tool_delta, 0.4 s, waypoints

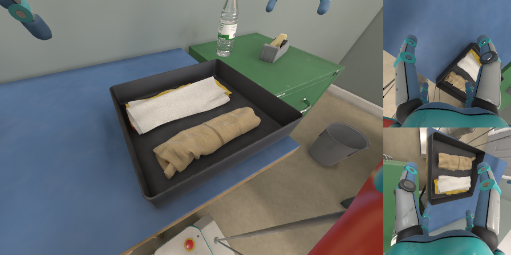R 170 33 350, -34 84 -41, -94 -29 17, 126, tips 0 -73 123, 73 0 123, 0 73 123, -63 0 125. L -203 38 122, -16 95 25, -47 -30 83, 126, tips 0 73 123, 73 0 123, 0 -73 123, -70 0 124. Base. Head -31 49. Camera 256, 0 75 66, 100 0 0

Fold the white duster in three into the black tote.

done
